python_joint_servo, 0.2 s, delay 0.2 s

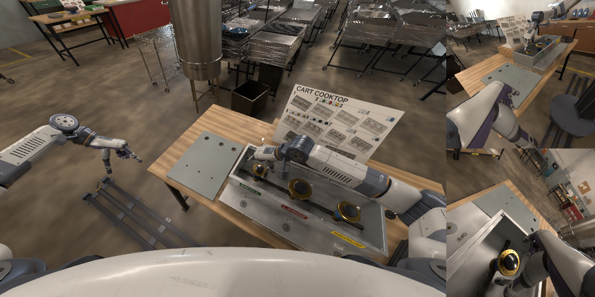R joints 38 54 -59 113 58 -52 -11, 483 -171 942, 10 -9 -99, 50 87 -2, 71, tips 15 -12 123, 15 105 124, 6 43 76, -10 40 66, -21 39 59. L joints 41 68 -48 77 121 -86 -53, 441 390 1012, -44 -23 -87, -47 88 0, 70, tips 15 12 123, 15 -101 125, 6 -43 74, -10 -40 66, -21 -39 59. Torso joints 818. Base. Head 0 52. Camera 125 0 1523, 62 0 -79, 0 -100 0
right.servo_j([0.668, 0.945, -1.028, 1.976, 1.011, -0.911, -0.191])
right.gripper.move(0.071)
right.move_thumb(0.015, -0.012, 0.123)
right.move_index(0.015, 0.105, 0.124)
right.move_middle(0.006, 0.043, 0.076)
right.move_ring(-0.010, 0.040, 0.066)
right.move_little(-0.021, 0.039, 0.059)
left.servo_j([0.722, 1.194, -0.843, 1.353, 2.119, -1.492, -0.927])
left.gripper.move(0.070)
left.move_thumb(0.015, 0.012, 0.123)
left.move_index(0.015, -0.101, 0.125)
left.move_middle(0.006, -0.043, 0.074)
left.move_ring(-0.010, -0.040, 0.066)
left.move_little(-0.021, -0.039, 0.059)
torso.move(0.818)
base.move(0.000, 0.000, 0.000)
head.move(-0.001, 0.907)

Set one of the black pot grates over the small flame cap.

right.servo_j([0.663, 0.941, -1.012, 1.978, 0.999, -0.930, -0.116])
right.move_index(0.015, 0.106, 0.124)
right.move_middle(0.006, 0.043, 0.074)
left.servo_j([0.723, 1.190, -0.843, 1.357, 2.116, -1.486, -0.917])
left.gripper.move(0.048)
left.move_thumb(0.015, -0.006, 0.125)
left.move_index(0.015, -0.090, 0.125)
left.move_little(-0.022, -0.039, 0.059)
